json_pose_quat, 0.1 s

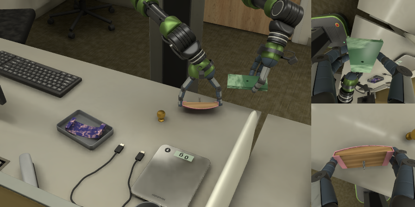R 490 68 46, 36 -1 -93, -1 -100 0, 120, tips 0 -69 145, 12 69 147, -12 69 147. L 518 239 154, -6 -27 -96, 98 -18 -1, 59, tips 0 39 145, 12 -38 146, -12 -38 146. Base. Camera 1580 -72 907, -78 -1 -62, -1 100 0
{"right": {"position": [0.490, 0.068, 0.046], "rotation": [0.002, 0.983, -0.003, 0.183], "gripper": 0.120, "thumb": [0.000, -0.069, 0.145], "index": [0.012, 0.069, 0.147], "middle": [-0.012, 0.069, 0.147]}, "left": {"position": [0.518, 0.239, 0.154], "rotation": [0.088, 0.759, 0.636, -0.111], "gripper": 0.059, "thumb": [0.000, 0.039, 0.145], "index": [0.012, -0.038, 0.146], "middle": [-0.012, -0.038, 0.146]}, "base": [0.000, 0.000, 0.000]}

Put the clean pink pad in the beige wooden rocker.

{"right": {"position": [0.495, 0.066, 0.040], "rotation": [0.005, 0.996, -0.081, 0.048], "gripper": 0.105, "thumb": [0.000, -0.057, 0.148], "index": [0.012, 0.057, 0.150], "middle": [-0.012, 0.059, 0.150]}, "left": {"position": [0.507, 0.230, 0.135], "rotation": [0.090, 0.771, 0.620, -0.112], "gripper": 0.044, "thumb": [0.000, 0.020, 0.142], "index": [0.012, -0.024, 0.144], "middle": [-0.012, -0.024, 0.143]}}
